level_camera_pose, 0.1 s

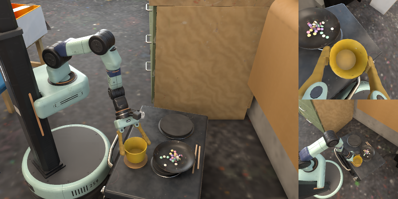R -46 742 683, 33 74 -59, -87 1 -49, 93. Camera 809, 1 60 80, 100 -1 0
R488686421533574441413501451093

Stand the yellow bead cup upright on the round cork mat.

R488688421533574441413501451091
